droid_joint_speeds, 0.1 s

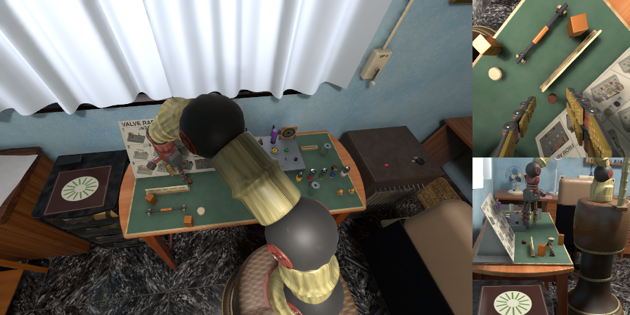R joints -31 25 31 80 -1 44 82, 571 321 153, 1 -1 -100, 78 63 0, 54. Torso joints 263. Base. Camera 49 179 959, 56 -13 -82, -23 -97 0

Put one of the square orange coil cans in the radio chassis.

[-0.36, 0.21, -0.07, -0.22, -0.03, 0.08, 0.04, 0.59, 0.000, 0.000, 0.000, 0.00]
